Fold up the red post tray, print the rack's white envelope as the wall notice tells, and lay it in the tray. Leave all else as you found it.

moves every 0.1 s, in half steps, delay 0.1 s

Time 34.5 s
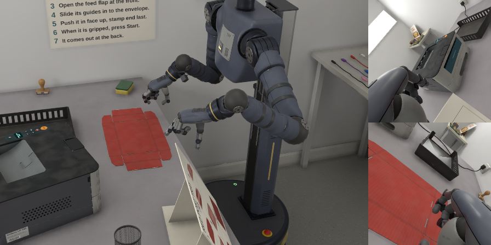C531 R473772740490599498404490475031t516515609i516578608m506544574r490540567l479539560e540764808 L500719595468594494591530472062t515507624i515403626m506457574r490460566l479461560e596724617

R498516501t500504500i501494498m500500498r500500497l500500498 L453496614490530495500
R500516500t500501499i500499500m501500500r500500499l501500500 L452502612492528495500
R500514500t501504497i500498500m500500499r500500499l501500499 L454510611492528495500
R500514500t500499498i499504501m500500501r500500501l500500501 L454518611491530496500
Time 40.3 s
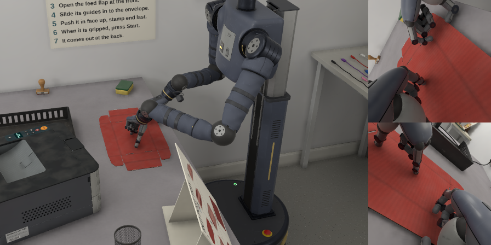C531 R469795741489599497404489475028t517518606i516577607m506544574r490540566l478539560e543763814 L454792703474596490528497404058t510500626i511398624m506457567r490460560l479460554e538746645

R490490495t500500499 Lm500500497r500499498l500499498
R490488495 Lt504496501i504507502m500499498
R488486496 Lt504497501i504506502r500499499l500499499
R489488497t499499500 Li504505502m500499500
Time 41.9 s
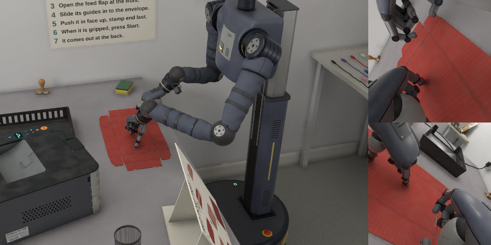C531 R467785740489599497404489475029t516517607i516577607m506544574r490540566l478539560e540764811 L454792703474596490528497404059t510501626i511398624m506455563r490457556l478458551e538746645

R520544509502496499500e521490529
R509534506 Lt505501501m500500501r500501501l501501501
Lt505502500i505505502m500500502r500501502l501501502
R496502498499500498500 Lt505503500m500500503r500501503
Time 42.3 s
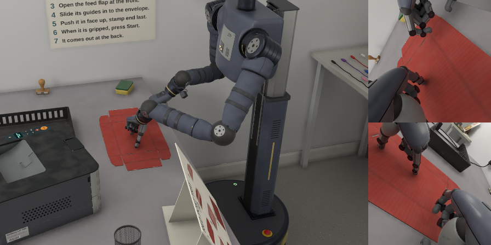C531 R473791742489599497404489473029t516517607i516577607m506544574r490540566l478539560e545762817 L454792703474596490528497404059t510501625i510397624m506456564r490457557l478459552e538746645

Lt505504500i505503502m500501504r500501503l500501503
R494502499 Lm500501504r500501503
Lt505504500m500500503l500501502
Lt505501500i505505502m500500502r500500502l501500502
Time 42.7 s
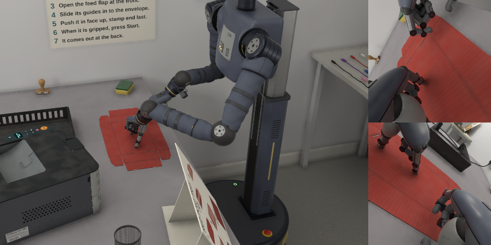C531 R473791742490599497404489473029t516517607i516577607m506544574r490540566l478539560e545762817 L454792703474596490528498404060t510502625i511397624m506457569r490459562l478460556e538746645

R494504499 Lt504497501i504509503r500500501l501500501
R492504498 Lt504492502i504514504m500500498r500499498l501499498
Lt505494501i505511503m500500497
Lt505495501m500500497r500500497
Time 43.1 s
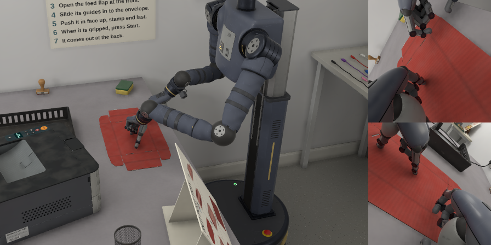C531 R472792742490599497404489473029t516517607i516577607m506544574r490540566l478539560e544762816 L454792703474596490528498404060t510503625i511397624m506456568r490458561l479460555e539746645

Lt505492502i505513504m500500497r500499497l500500498
Lt505494501i505511503m500500497l500500498
R494502499 Lt505499501i505507503r500499498l500499498
R490496495 Lt505496501i505509503m500499499
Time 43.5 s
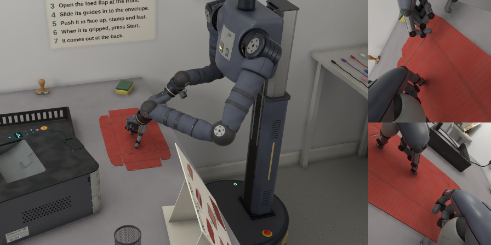C531 R472792742490599497404489473029t516517607i516577607m506544574r490540566l478539560e544762816 L454792703474596490528498404061t510503625i511398624m506456565r490458558l479459553e538746645

R486496492502498499500 Lt504495501i504509503m500499499r500500499
R487512494 Lt504494501i504510503m500499499l500500499
R491526496 Lm500499499r500499499
R493528497 Lt505496501i505509503
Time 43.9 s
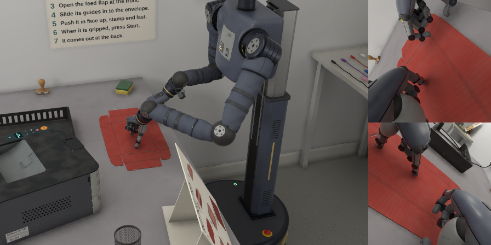C531 R470793741490599497404490472029t516517607i516578607m506544574r490540566l478539560e543762815 L454792703474596490528498404062t510503625i510397624m506455564r490458557l478459552e538746645

R493524497 Lt505497501i505508503
R492516498 Lt505499501i505506503m500501501r500501501l500500501
R487510499 Lm500501502r500501502l501500502
R480510498 Lm500501503l501501502
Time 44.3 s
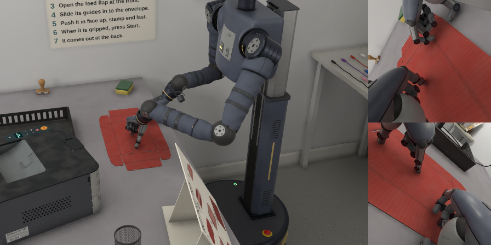C531 R470796741490599497404490472029t516517607i516577607m506544574r490540566l478539560e543762815 L454792703474596490528497404061t510503625i511398624m506455564r490457557l478459552e538746645

R477510498 Lt505498501i505507503r500501502
R476510499 Lt505495501i505509503r499500500
R473510498 Lt505494501i505511503m500499498r499500499l500499499
R476510499t500503499 Lt505493501r500499498
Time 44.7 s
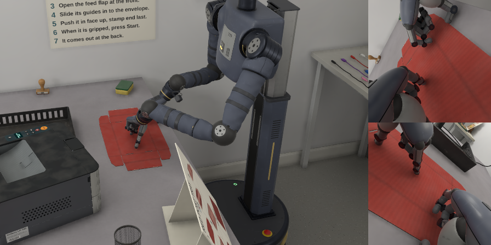C531 R467795741491600497404490472032t516513608i516578607m506544574r490540566l478539560e540763814 L454792703473596490529498404061t510503625i510397624m506456566r490458559l479459553e538746645

R481508500t500504499 Lt505494501m500500497r500499498l500499498
Rt500505499 Lt505497501i505509503
Rt500506498 Lt505499501i505507503m500500501l501500500
R486506500 Lt505500501i505505503m500500502r500501501l501501502
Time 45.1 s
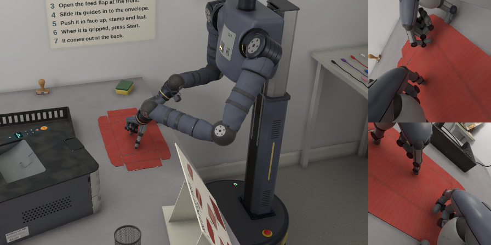C531 R467795741491600497404491472032t516514608i516578607m506544574r490540566l478539560e540763814 L454792703474596490529498404062t510503625i510397624m506456564r490457557l478459551e539746645

R486504500t500507498 Lt505501500m500500504r500501503
Lt505498501i505507503m500501503r500501503l500501503
Lt504495501i504509503m500500501r500500501l500500501
Lt504496501i504508503m500500498r500500499l500499499
Rt499506498 Lt504495501r500500498
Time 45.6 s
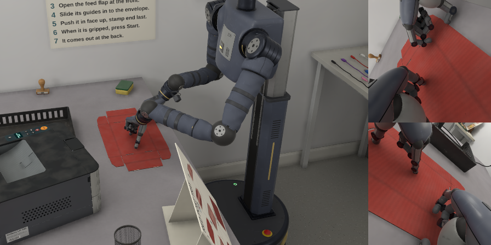C531 R466796741491600497404490472030t516516607i516578607m506544574r490540566l478539560e540763814 L453792703474596489530498405062t511504625i510398624m506456567r490458560l478460554e538746645

Lt504496501
R488504496 Lt504497501i504507503
R488502496t499506497 Lt504498501i504506503
R489500497 Lm500500501r500500501
R487496499 Ll501501501
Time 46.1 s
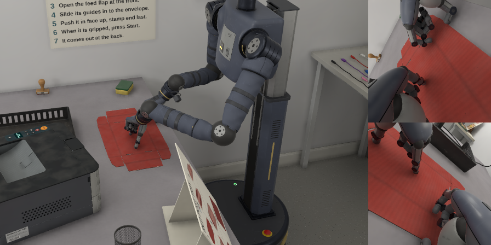C531 R467796741491600498404490472029t515517607i516578607m506544574r490540566l478539560e540763814 L453792702474596489530498405062t511504625i510398624m506456565r490458558l478459553e539746645

R486494497t500505497 Lt504497501i504507503
R488492496t500504497 Lt504495501i504508503
R488490496 Lm500500499r500500499l500499499
R485488495 Lr500499498
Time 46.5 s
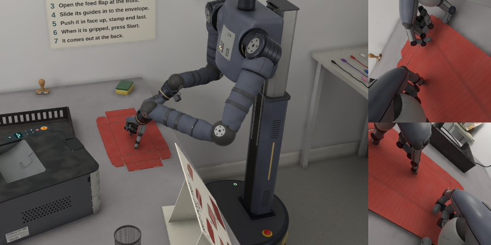C531 R466795741490600498404490472028t516518607i516578607m506544574r490540566l478539560e540763814 L453792702474596489530498405062t511504625i510398624m506456566r490458559l479460553e539746645

R485486495 Lt504496501m500500498
R484484493t501503497 Lt504497501i505507502m500500499
R482484495 Lt504498501i505506502m500500501r500500501
R481482493t501502497 Li504505502r500501501l500501501
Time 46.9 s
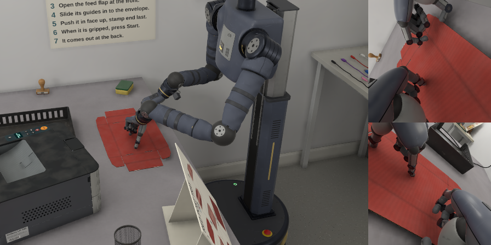C531 R466792741491600498404490472028t516518607i516577607m506544574r490540566l478539560e539763813 L453792703473596489530498405062t511505625i510399624m506456565r490457558l478459553e539746645

R479480492t501502498 Lt504498501m500500502r500501502
R478482490 Lt504496501i504505502
R475484490t501502498 Lt504495501i504507502
R473488491t501502498 Lt504494502i504508503m500500499r500499499l501499499
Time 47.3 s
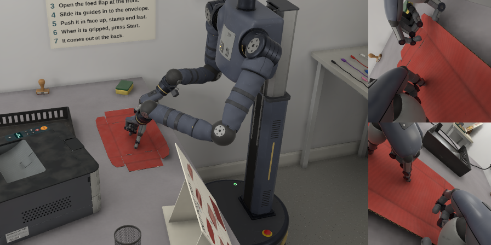C531 R464788740490600498404490472028t516518606i516577607m506544574r490540566l478539560e537763812 L453792703473596489530498405062t511505625i510399624m506456567r490458560l478460554e539746645

R479492492t501501499 Li504507503m500500498r500499498
R485498495 Lt504495501i504506502l500499499
R498498501t501500499e497498507 Lt504495501i504508502
R512496504 Lt504493502i504509503m500499499r499500499l500500499
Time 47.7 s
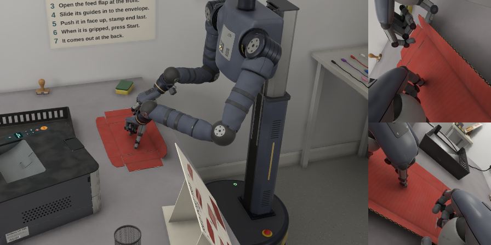C531 R462786739490599497404490472027t516518606i516578607m506544574r490540566l478539560e534764811 L453792703474596490530498405062t511505625i511400625m506456565r490457558l478459552e539746645

R526498507t500499499 Lt504494502i504507503
R535510511t500498500 Li504506502
R531532511500496500500t499498501 Lt504493501i505509503
R521542511499492498500 Lt504493501i504511503m500500499r500499499
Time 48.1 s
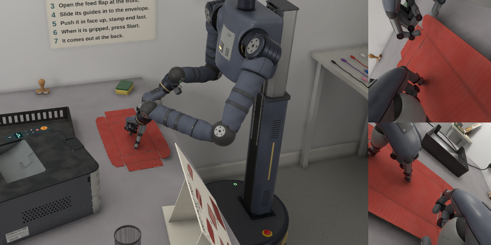C531 R468789741490599497405489471028t517518606i516578607m506544574r490540566l478539560e540762815 L453792702474596490530498405062t511503625i510398624m506455564r490458557l478459552e539746645

R507528507
Lt504495501i504509503
Lt504497501i504507502
Lt504498501i504505502m500501501r500501501l500500501
Lt504500501i504504502m500501503r500501502l501501502
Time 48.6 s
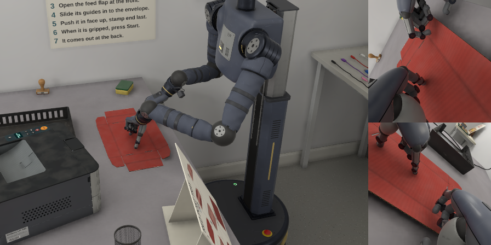C531 R470792742490599497405490469029t516517607i516578607m506544574r490540566l478539560e541762818 L453792702474596490530498404062t511504625i510398624m506455563r490457557l478459551e539746645

Li504503502m500501504r500501503l501501503
R492506498 Lt504501500m500500504r500501503l501501503
R483510496501496502500 Lt504497501i504506503m500500503
R479514497 Lt504493501i504510503m500499500r500500499l500499500
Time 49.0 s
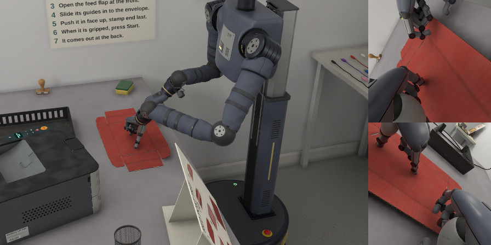C531 R469792742490599497405490469029t516517607i516578607m506544574r490540566l478539560e541762818 L453792702474596490530498405062t511504625i510399624m506456567r490458560l479460554e539746645

R481518496 Lm500500497r500499497l500499498
R481514496 Lt504495501i504508503
R480506494 Lt504497501i504506502m500500498l500500498
R479496492 Lt504499501i504505502l501500500
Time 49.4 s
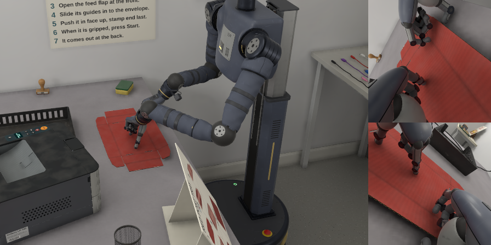C531 R465795741489599497406489467029t516517607i516578607m506544574r490540566l478539560e538762816 L453792702474596490530498405062t511504625i510398624m506456566r490458558l478459553e539746645

R479488492 Lt504500501i504504502m500500502r500501501
R476480492 Lm500501503r500501503l501501502
R470474490 Lm500501503r500501503l500501503
R464472487 Lt504496501i504508503l500500502
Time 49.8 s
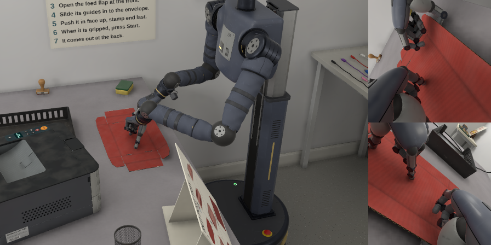C531 R461793740490599497406489468029t516516607i516578607m506544574r490540566l478539560e534763814 L453792702474596490529498404062t511504625i510398624m506456567r490459559l479460554e539746645

R455474485 Lt504492502i504512504m500499498r500499499l500499499
R451484486 Li504511503m500500497r500499497
R450496484t500501499 Lm500500497l500499498
R453506485e461498482 Li504510503m500500497r500499497l500499498
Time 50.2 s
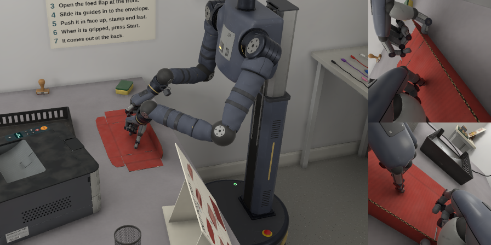C531 R452788737490599497406489467031t516515608i516578607m506544574r490540566l478539560e525763808 L453792703474596490529498404061t511504625i511400625m506456566r490458559l478459554e539746645

R458514486t500502498
R468518490
R477518493t500502499 Lt504491502i504510503m500499499l500500499
R483516496
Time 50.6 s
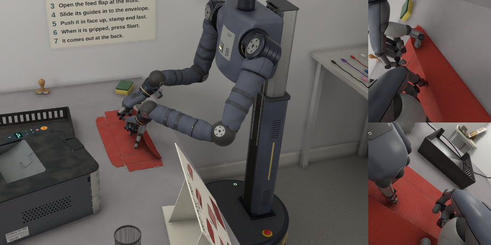C531 R445789734490599497406489467030t516516607i516578607m506544574r490540566l478539560e520763806 L453792703473596490529498404061t510504625i511400625m506456563r490457557l478458552e539747645

hold
R486514497
R487514499t500503498
R490506499500500500500t500504498
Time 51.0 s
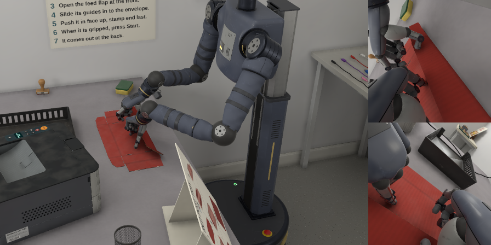C531 R445790734490599497406490467031t516515607i516578607m506544574r490540566l478539560e520763806 L454792703473596490530498404061t510503625i511400625m506455563r490457557l478458551e539747645

R496496500
R502480503
R510466505
R515452505
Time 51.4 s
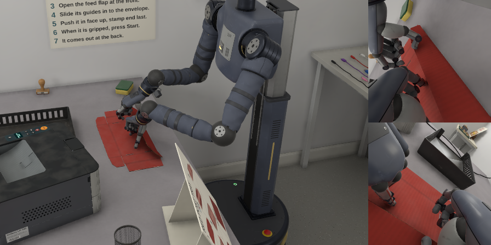C531 R446787734490599497406490467027t516519606i516578607m506544574r490540566l478539560e520763806 L453792703474596490529498404061t510504625i511400625m506455563r490457557l478458551e539747645

R515446505t499499500
R481462493501500494500t500498501
R434490478504500488500t500497501
R408506466507500484500e410474450
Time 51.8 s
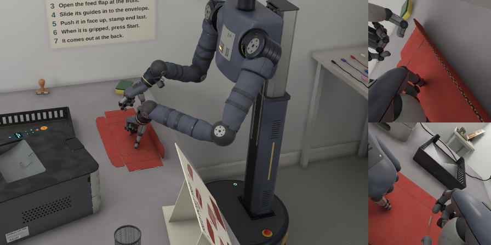C531 R445777734492600497406492467028t516518606i516578607m506544574r490540566l478539560e513761801 L454792703473596490529498404061t510503625i511400625m506455563r490457557l478458551e539747645

R404510463505500482500e397458460
R405510465505500482500e401452463
R406512467505500485500e407444464
R426528473503500489500e429452481
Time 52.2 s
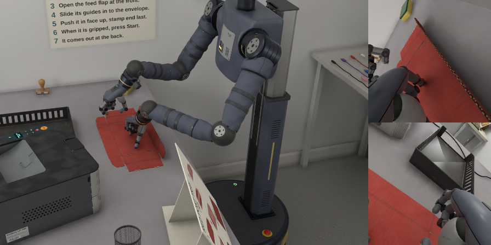C531 R425778726505600502406506467029t516517607i516578607m506544574r490540566l478539560e491751792 L453792703474596490529498404061t510504625i511400625m506455563r490457557l478458551e539746645

R454548486501500494500e462470496
R479556497501502497500e490492499
R493550500
R497532499
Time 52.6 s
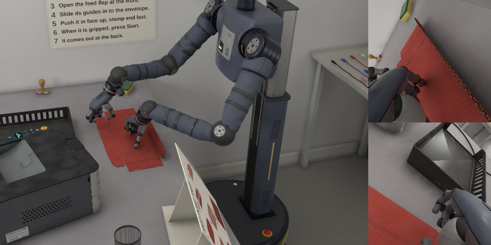C531 R417787724510599504406511468029t516517607i516578607m506544574r490540566l478539560e486747791 L453792703474596490529498404061t510504625i511400625m506455563r490457557l478458551e539746645

R499514498
hold
hold
hold
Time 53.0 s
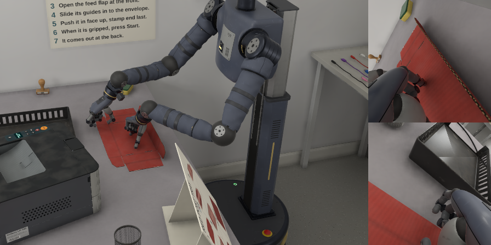C531 R417790723510599504406510468029t516517607i516578607m506544574r490540566l478539560e487748791 L453792703474596490529498404061t510504625i511400625m506455563r490457557l478458551e539746645

hold
hold
R497504499
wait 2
R499504498500498500500
hold
R498516501
R500528500499500498500
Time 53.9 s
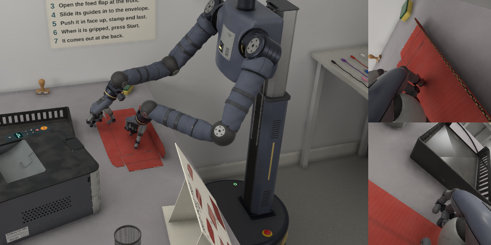C531 R417790723509600504406510467029t516517607i516578607m506544574r490540566l478539560e487748791 L453792703474596490529498404061t510503625i511400625m506455563r490457557l478458551e539746645

R502530499
R500524500
R500516500
R504510502
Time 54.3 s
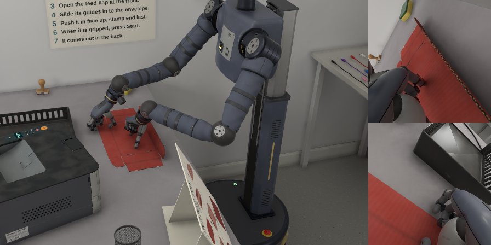C531 R418796724510599503406510467029t516517607i516577607m506544574r490540566l478539560e489749791 L453792703474596490529498404061t510503625i511400625m506455563r490457557l478458551e539746645

R509508506
R513508509
R515506509
R514506510i500497501
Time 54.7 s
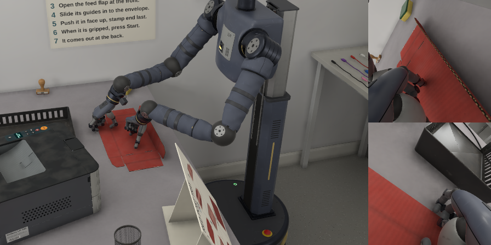C531 R420796724509600503406510467030t516517607i516580607m506544574r490540566l478539560e490750793 L453792703474596490529498404061t510503625i511400625m506455563r490457557l478458551e539746645

R511508510i501494500
R506508506i501492500
R503508505i501490499
Ri501489499
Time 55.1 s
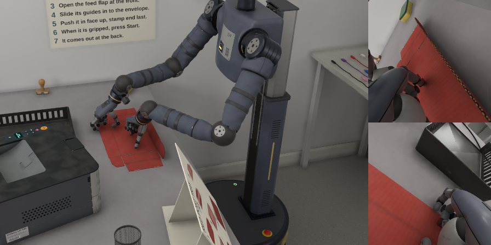C531 R421795725509600503406509467032t516517607i516584609m506544574r490540566l478539560e491751794 L454792703474596490528498404061t510503625i511400625m506455563r490457557l478458551e539746645

R502506503i501487498
Ri501487498
Ri501486497
R504504502
